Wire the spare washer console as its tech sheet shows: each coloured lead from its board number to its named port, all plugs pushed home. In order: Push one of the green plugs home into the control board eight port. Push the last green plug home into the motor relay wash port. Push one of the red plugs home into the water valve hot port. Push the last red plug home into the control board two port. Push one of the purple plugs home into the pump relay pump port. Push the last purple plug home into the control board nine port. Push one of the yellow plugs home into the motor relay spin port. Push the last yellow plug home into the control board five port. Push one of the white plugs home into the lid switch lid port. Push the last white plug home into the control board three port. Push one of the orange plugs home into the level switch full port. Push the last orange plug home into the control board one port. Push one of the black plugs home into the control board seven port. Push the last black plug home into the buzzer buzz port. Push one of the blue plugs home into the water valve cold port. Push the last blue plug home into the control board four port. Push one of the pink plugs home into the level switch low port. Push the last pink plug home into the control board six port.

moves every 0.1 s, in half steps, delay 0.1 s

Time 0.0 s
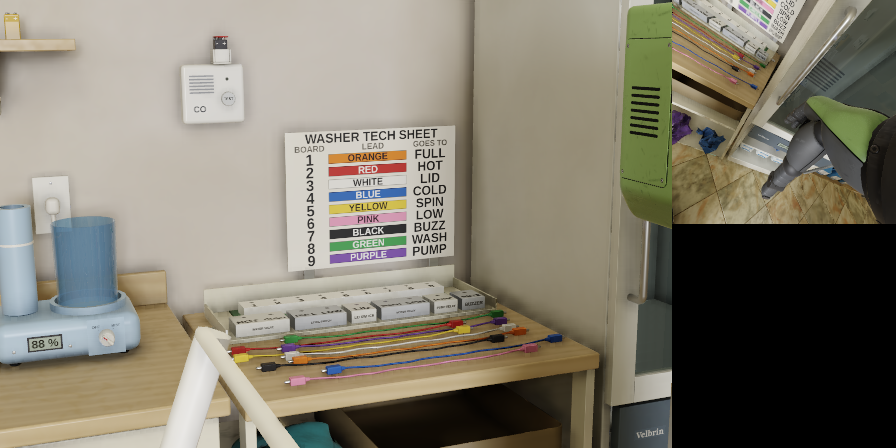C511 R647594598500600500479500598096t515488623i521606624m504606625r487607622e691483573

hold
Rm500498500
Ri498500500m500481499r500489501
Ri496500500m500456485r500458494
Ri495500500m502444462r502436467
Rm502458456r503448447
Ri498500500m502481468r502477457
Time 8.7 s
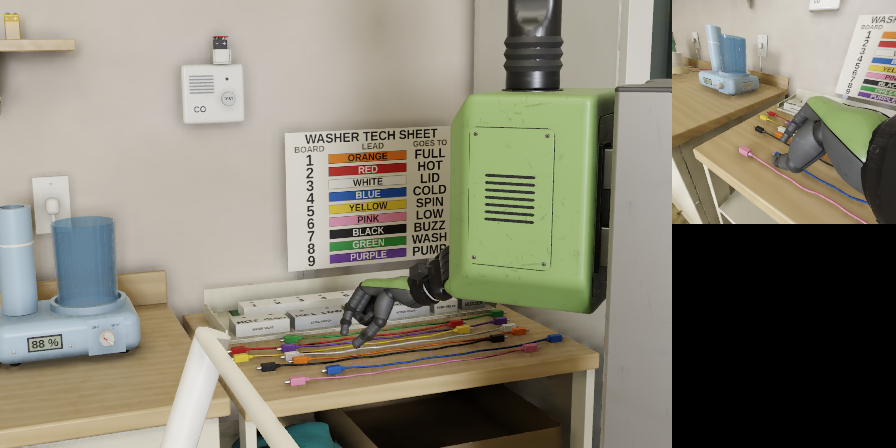C511 R503620614444582493448472581011t515528624i515565625m506543575r490540566e617588598

hold
hold
hold
E497500
E481498
E453494
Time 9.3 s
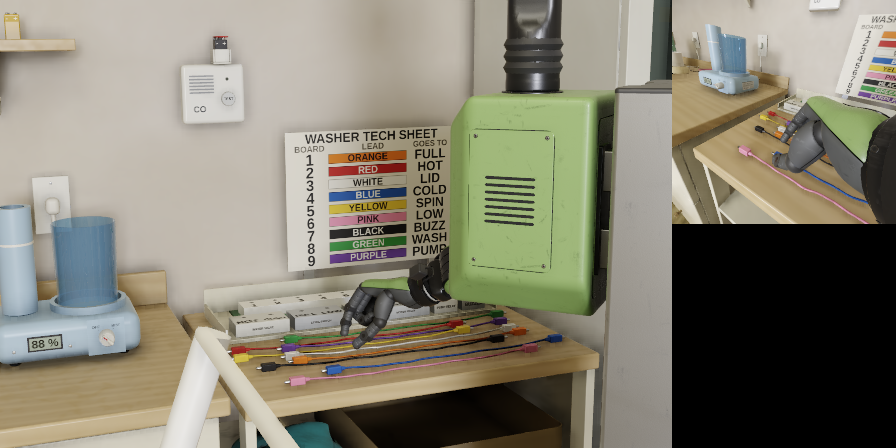C511 R503620614444583493448472581011t515528624i515565625m506543575r490540566e617588598

E419489
E387484
E364481
E353480
E357481
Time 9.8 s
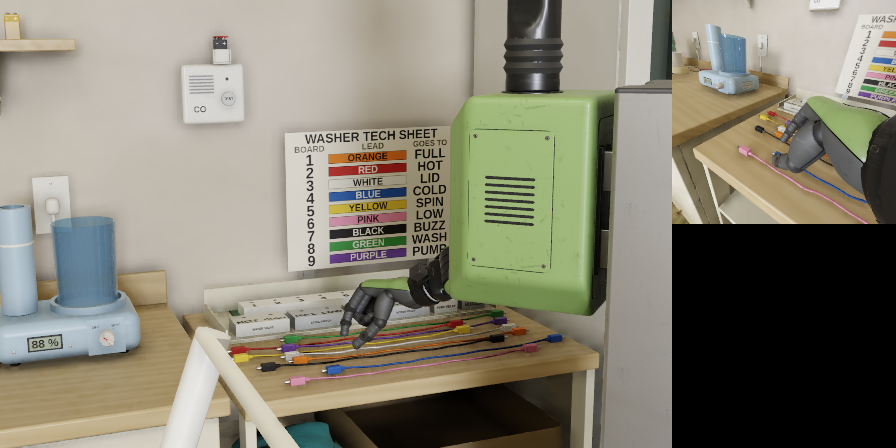C511 R503620614444583493448472581011t515528624i515565625m506543575r490540566e617588598

E375483
E405487
E441492
hold
hold
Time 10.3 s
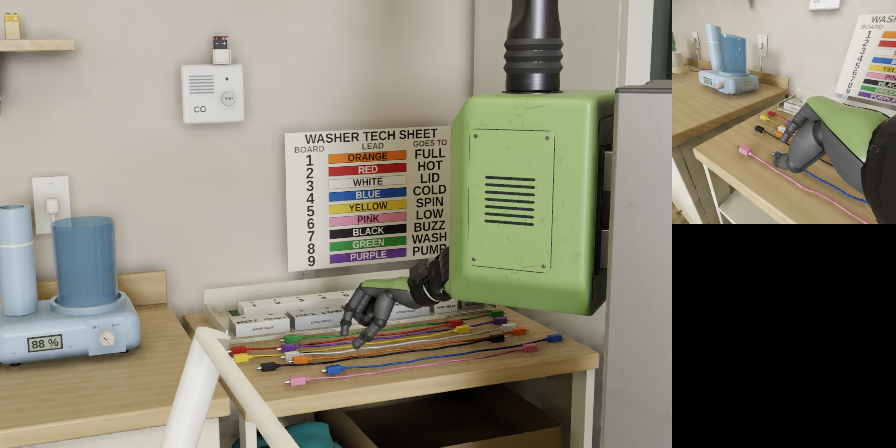C511 R503620614444583493448472581011t515528624i515565625m506543575r490540566e617588598

hold
hold
hold
hold
R512504522508506487500
R525510545515510474500
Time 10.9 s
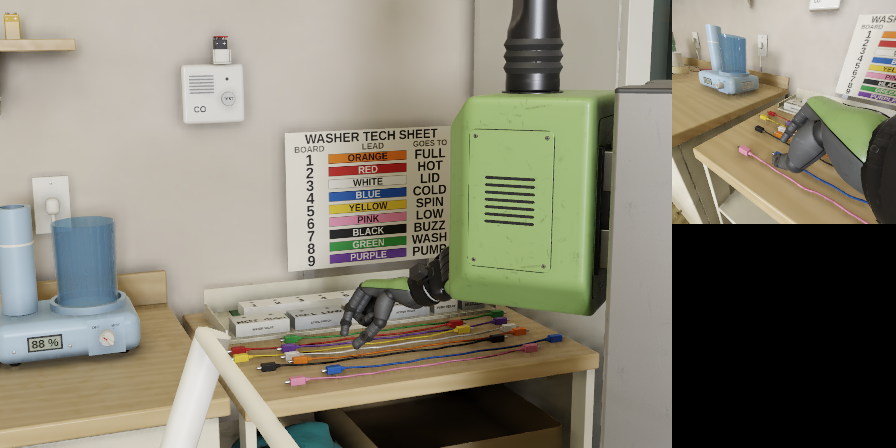C511 R503620615446584495448472581011t515528624i515565625m506543575r490540566e617587598

R533512558520512468500
R535512561520512468500
R537508559520514468500
R539506559520514468500
R543506562520514468500
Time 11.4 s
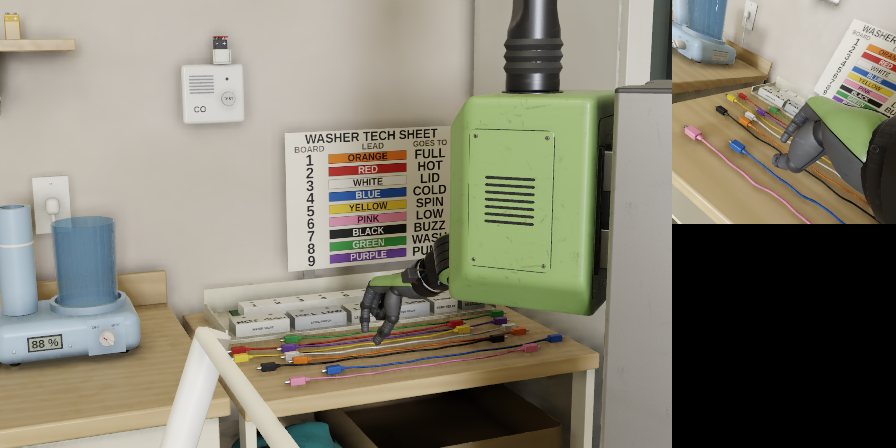C511 R514623631472595516450472582011t515528624i515565625m506543575r490540566e615582605

R543506564518514466500
R545502562518514466500
R547500562518514466500
R547496562516514468500
R549494562516514468500
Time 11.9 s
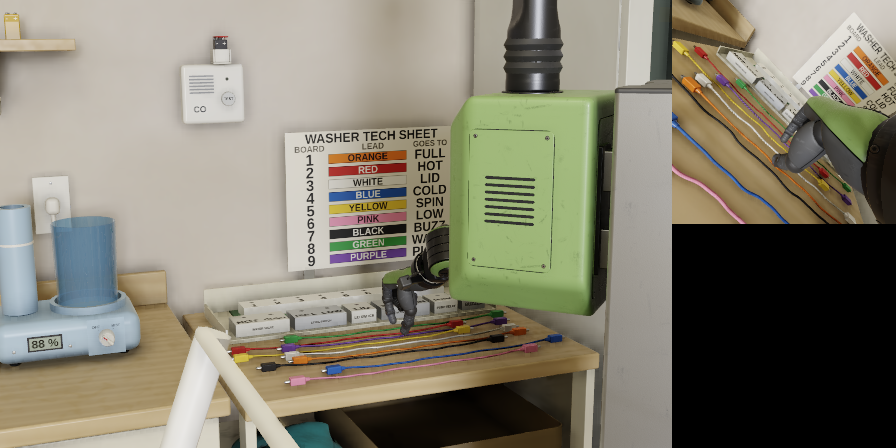C511 R527624648504595532452474584011t515528624i515565625m506543575r490540566e612579610

R551492565514514465500
R552492567512514463500
R556492567510514465500
R558490569510514465500
R564492574508514465500
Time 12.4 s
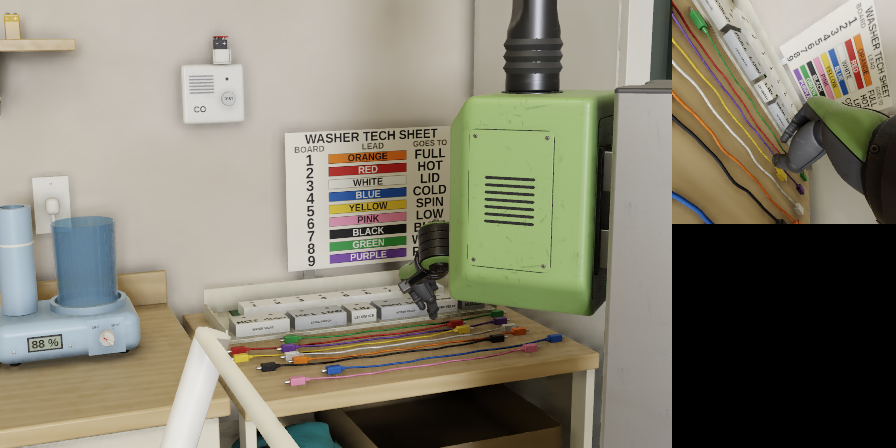C511 R542622665536585539455479587011t515528624i515565625m506543575r490540566e609576614

R567494577506514464500
R571496577504514464500
R575498578502514464500
R579500576500512468500
R582504574500512470500
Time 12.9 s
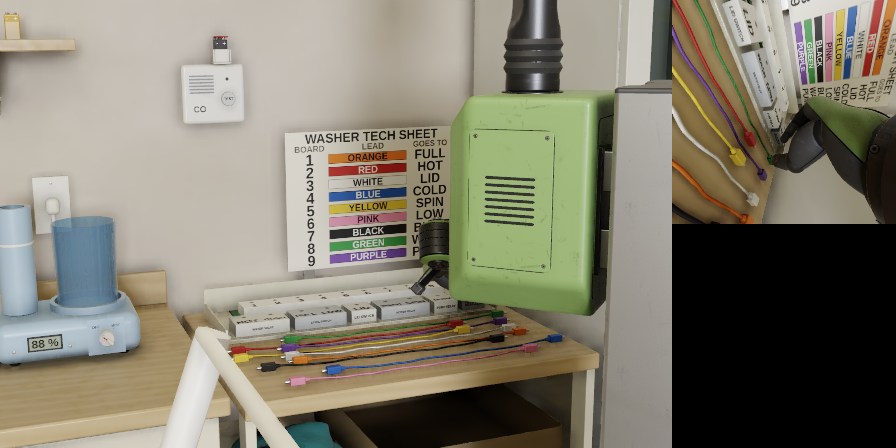C511 R562621685565568535461490592011t515528624i515565625m506543575r490540566e606574617

R584514569497510473500
R581524562494508479500
R559536541493506491500
R534540520
R513528506498500504500
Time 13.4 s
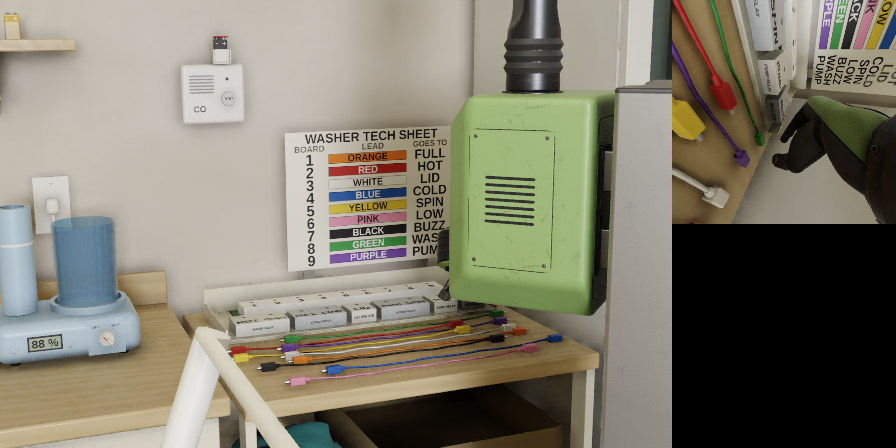C511 R579628698576560527467500594011t515528624i515565625m506543575r490540566e605576617

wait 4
R500500500
hold
hold
R492508499498502504500
R484516498497502508500
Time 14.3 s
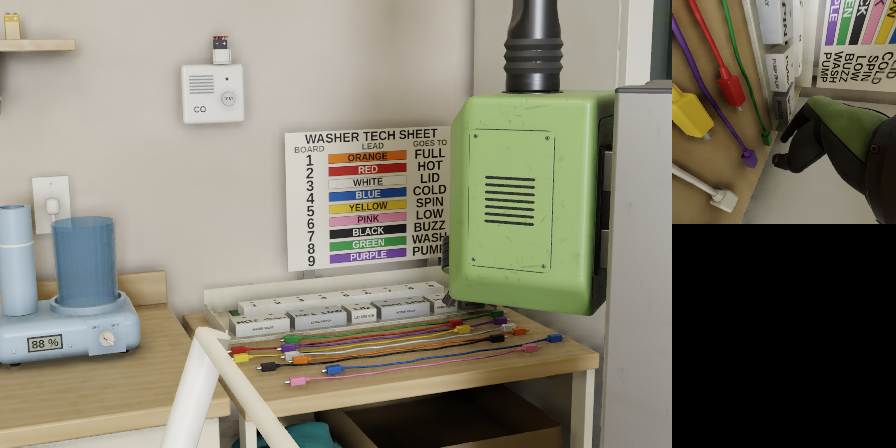C511 R579630698575560527466500594011t515528624i515565625m506543575r490540566e604577616

R482522498497500510500
R484524498497500510500
R490520499
R496512498500500504500
R498504500
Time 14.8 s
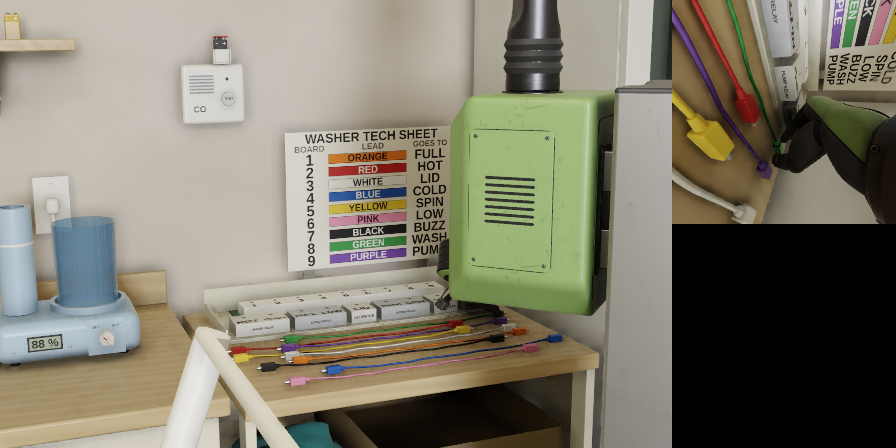C511 R576635698571566524467500595011t515528624i515565625m506543575r490540566e602580615

hold
hold
hold
Rt499506500i500497500
hold
Rt500505500i500497500
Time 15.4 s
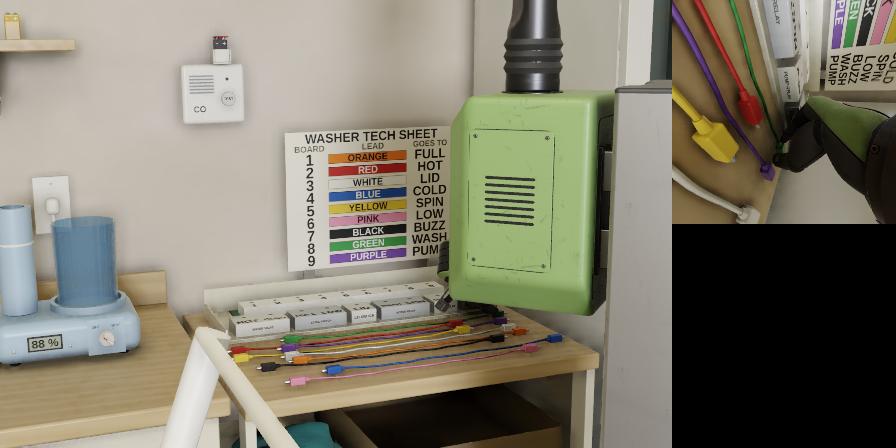C511 R576636698570567525467500594007t515531624i515563625m506543574r490540566e602580615

Rt500504500i500496500
Rt500504500
Rt500504500i500496500
Rt500501500i500499500
Rt501504498i501495498m500500499r500500499
Rt501509497i501491497m500500497r500500497
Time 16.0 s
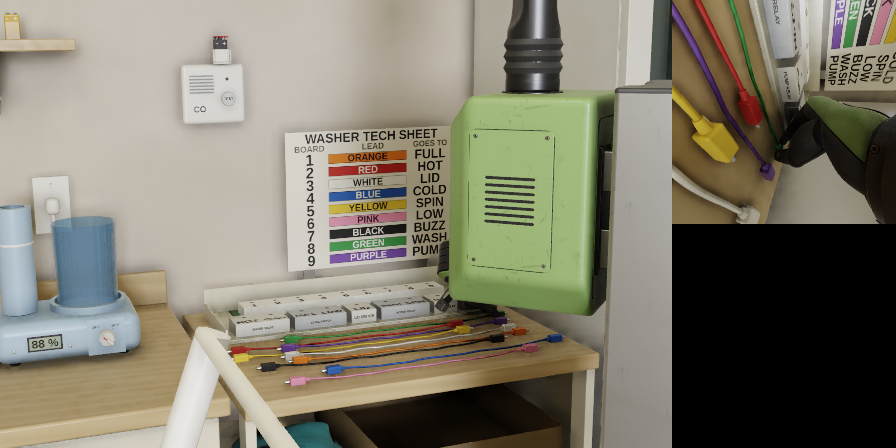C511 R576636698570567525467500594002t515535625i515561626m506543574r490540566e602580615

Rt501511496i502489496
Rm500500497r500500497
Rm500500497r500500497
Rm500500497
Rm500500497r500500497
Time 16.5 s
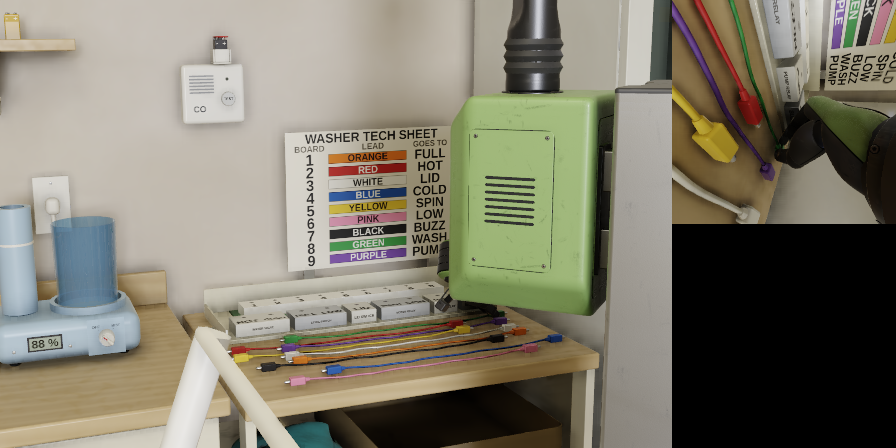C511 R576636698570567525467500594000t515536624i516559625m506544570r490541562e602580615

hold
R500498498m500500497r500501497
R500494498500500498500
R498476500503500494500
R498450502505500491500m500500497r500501498
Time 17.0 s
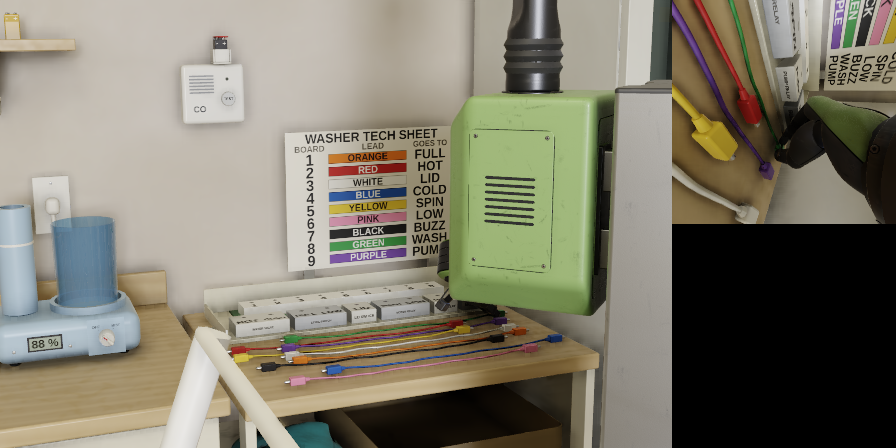C511 R576634698571566525467500594000t515536624i516559625m506544566r490541558e602580615

R491430507509504493500
R484424516514512504500
R477432523516516516500m500501498r500501499
R474446529517518524500
R474460529517518528500
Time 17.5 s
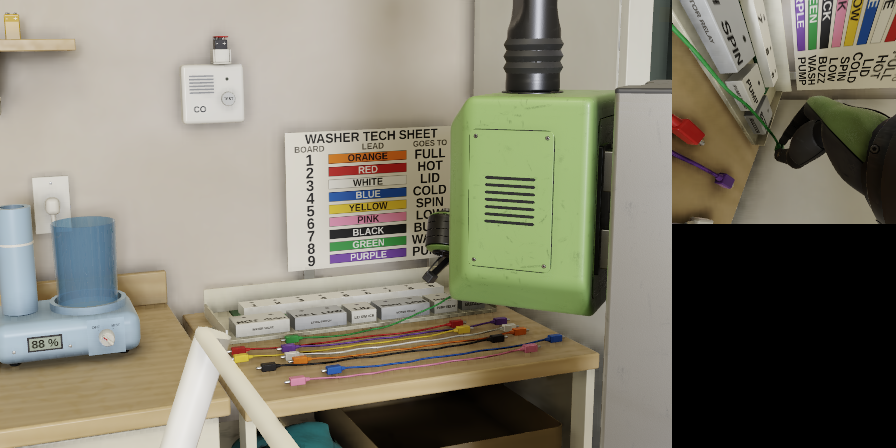C511 R571617703569567526477487596001t515536624i516559625m506545563r490543556e600574620

R477466527517518530500
R477470525516518532500
R477472525514518532500
R477474525514516532500
R479478526514516532500
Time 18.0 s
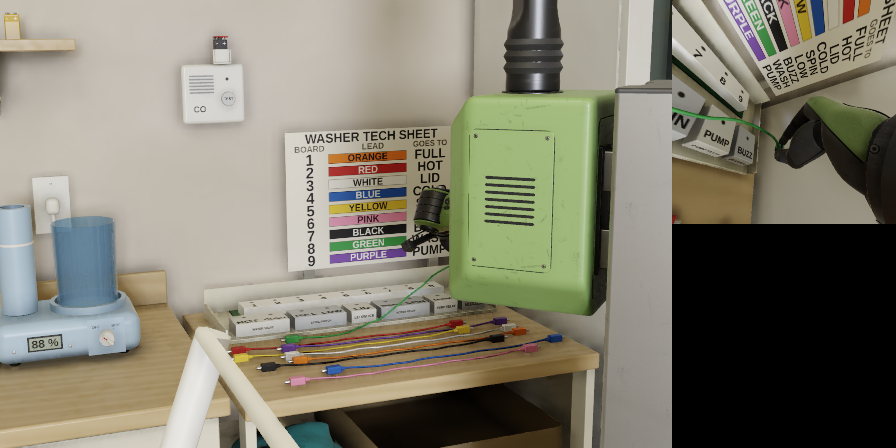C511 R564610710552581526499471596001t515536624i516559625m506545562r490543556e594574622

R479482524514516532500
R481486524512516532500
R479490524512516534500
R479494522512516534500
R479496520512516534500
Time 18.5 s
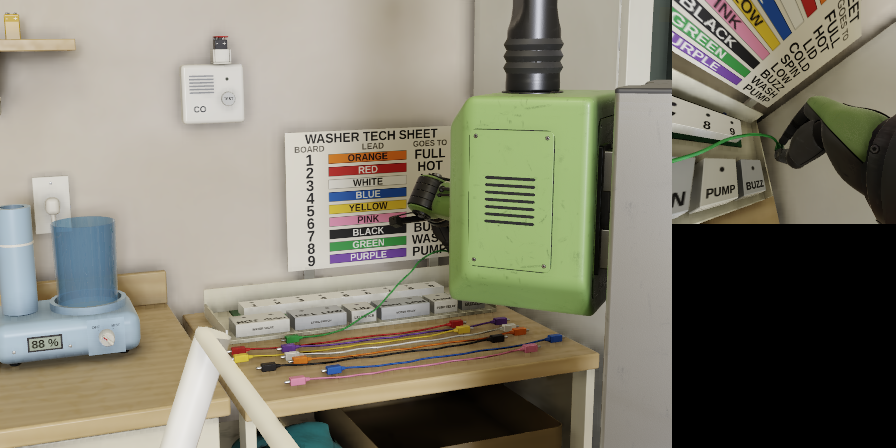C511 R558607716530591529523464590001t515536624i516559625m506545562r490543556e588575624

R481498520512516534500
R479502520512516534500
R479504520510516533500
R479504522510516533500
R479506522510516535500
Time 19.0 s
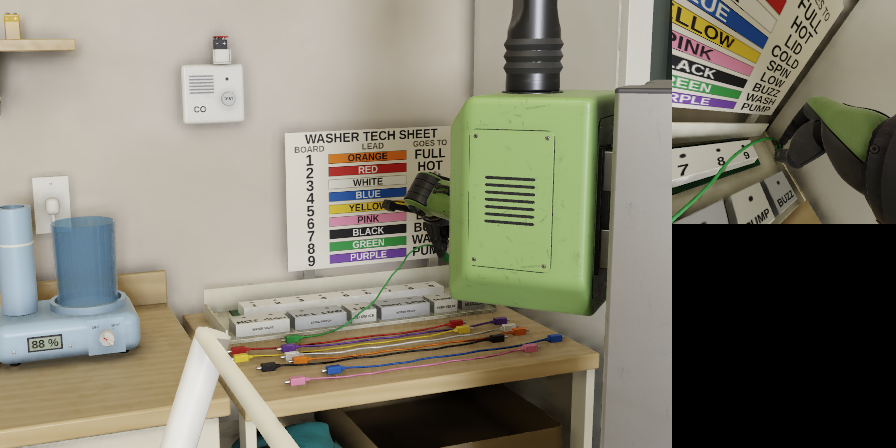C511 R552608722507593535546466582001t515536624i516559625m506545562r490543556e583576625

R479508520510516535500t502510497i501491497
R480506518510516533500
R482506518510516533500
R482506518510516535500
R479506520508516535500
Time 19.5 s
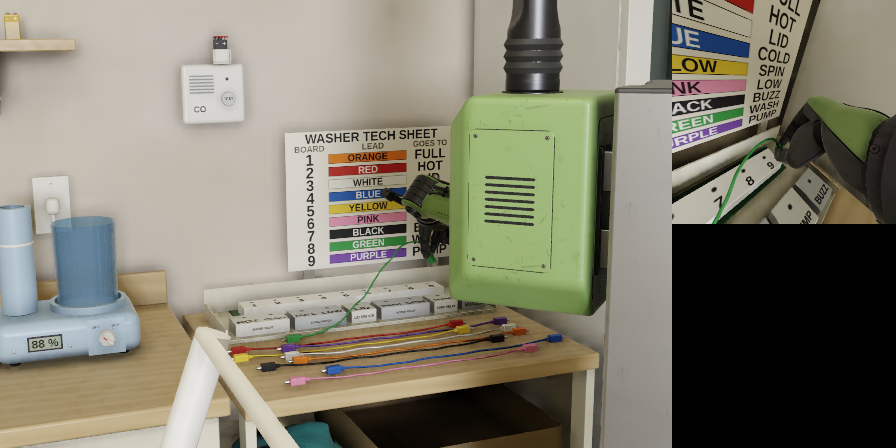C511 R546610727484589543566477571001t515536624i516559625m506545562r490543556e577577625

R480506518508516535500
R480510518508516535500
R482514516508516535500
R484522514506512531500
R487534508505506523500
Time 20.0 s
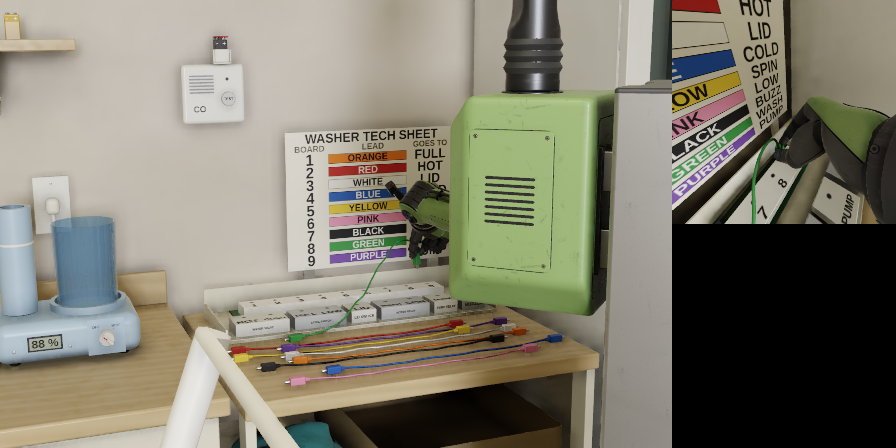C511 R540613732464577552580496560001t515536624i516559625m506545562r490543556e572577625

R493532505504500515500
R498518502
hold
hold
hold
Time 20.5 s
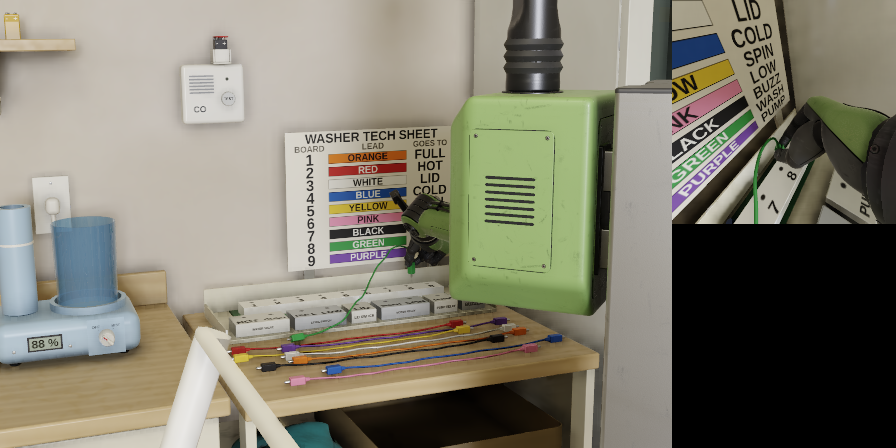C511 R539617733459574554580500560001t515536624i516559625m506545562r490543556e571578625

hold
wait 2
R494508497498502504500
R488516497497502506500
R484522496498498504500
R488520497500496502500
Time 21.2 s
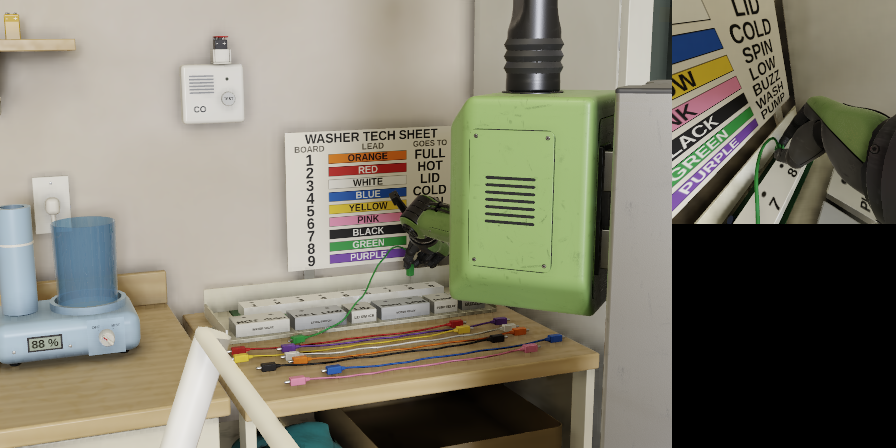C511 R537619732458574553580503560001t515536624i516559625m506545562r490543556e569579624

R494516497500496500500
R500512498
R502510500500498500500
R500512500
hold
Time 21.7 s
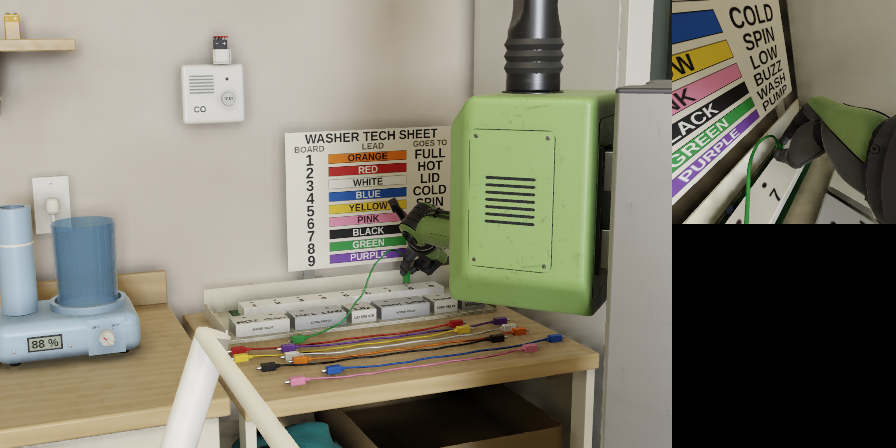C511 R537622732456573552578503562001t516536624i516559625m506545562r490543556e568579624

R500510500
hold
hold
hold
R498500500t499510497
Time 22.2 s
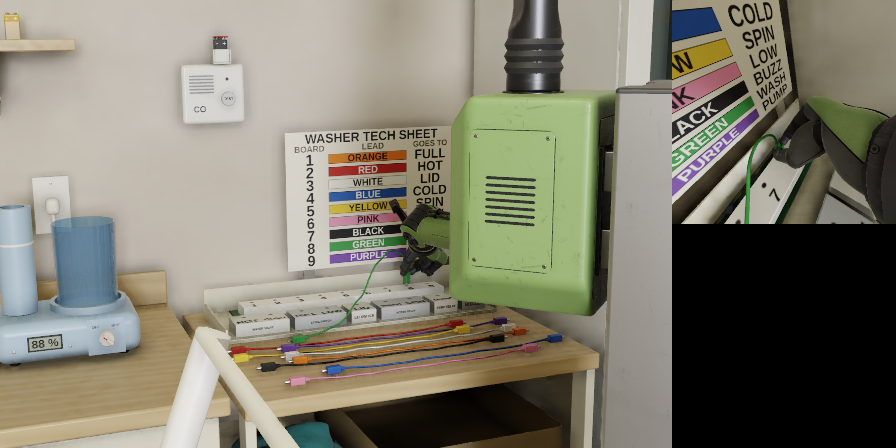C511 R537622732456573552578503562001t517536624i516559625m506545562r490543556e568579624

R498492500498502498500
R498492500
hold
hold
hold
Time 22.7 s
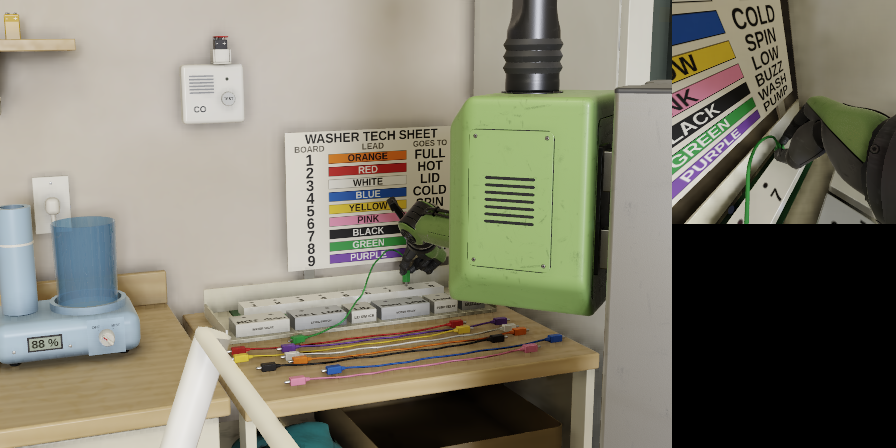C511 R536621732457574552579503562001t515536624i516559625m506545562r490543556e568579624

R500498500
hold
hold
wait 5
R500498498494508501500
R500500498487514505500
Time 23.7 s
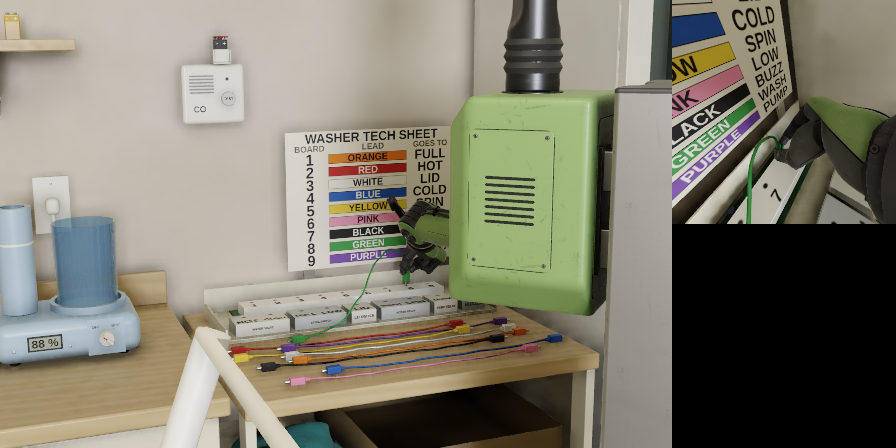C511 R537621732458575552580504560001t515536624i516559625m506545562r490543556e567579625

R498504498
R498508498
R502510498
R502510500
hold
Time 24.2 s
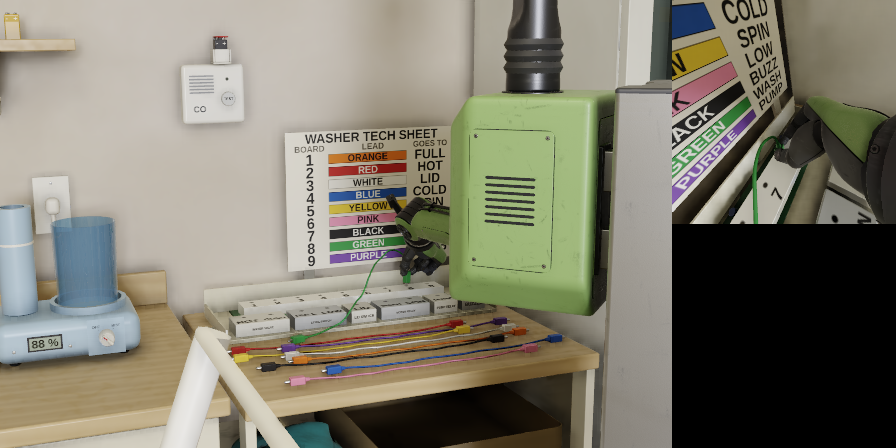C511 R537622732458576550582508556001t515536624i516559625m506545562r490543556e565577625

hold
hold
hold
R498510500498498498500
R496516500498496498500t501519493i503483493m500500501r500500501
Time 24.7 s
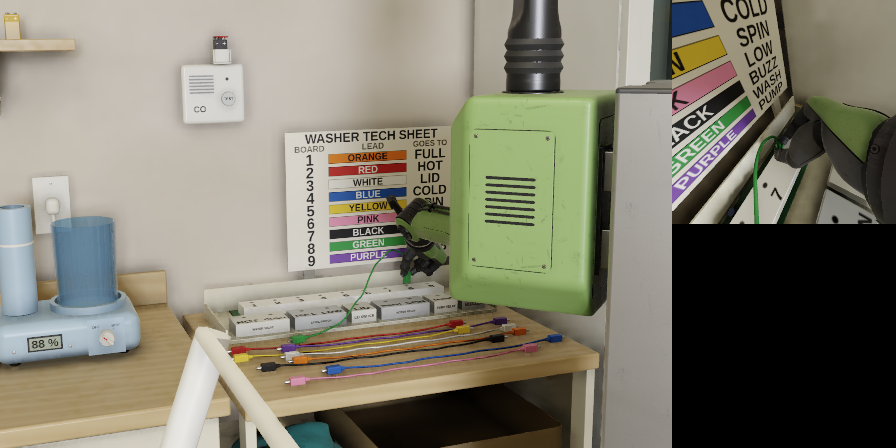C511 R537622732458576550582508557001t516536624i516559625m506545562r490543556e564577625

R496520498t502529487i505472487m500500502
R496522498500498500500t503532484i506470484m500500501
R498520498t503532484
Rm500500499r500500499
hold
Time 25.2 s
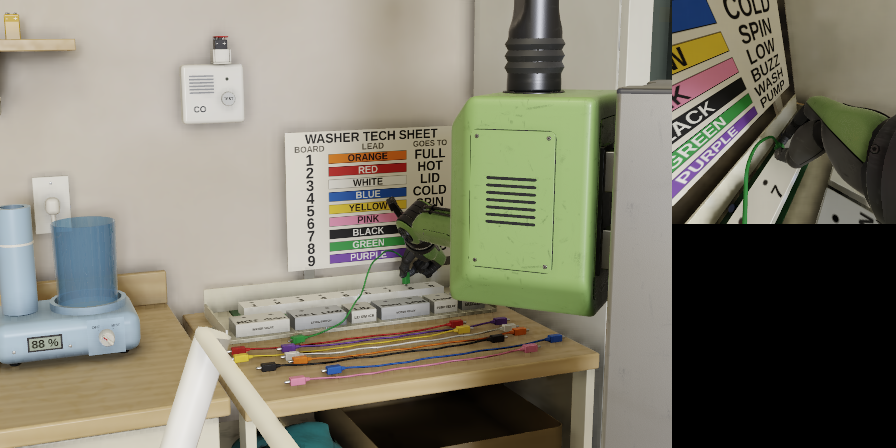C511 R536623732457575550581507558000t516537624i517558624m506545563r490543556e564578625

hold
R498522500496498498500
R500526498
R500528496
R500528496
